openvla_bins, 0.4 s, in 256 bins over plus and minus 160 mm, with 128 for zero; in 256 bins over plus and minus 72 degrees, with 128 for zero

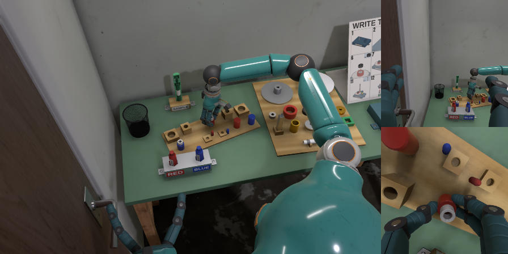R 87 -30 1364, 3 66 75, -58 62 -52, 20, tips 0 -18 145, 12 19 146, -12 20 147. L -92 167 702, -19 -81 55, 98 -16 10, 126, tips 0 75 145, 12 -74 147, -12 -74 147. Base. Camera 1068, -6 -64 -77

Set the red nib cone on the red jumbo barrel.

127 113 111 128 128 128 11 128 128 128 128 128 128 128 128 128 128 128 128 128 128 128 255 128 128 128 128 128 128 128 128 128 128 128 128
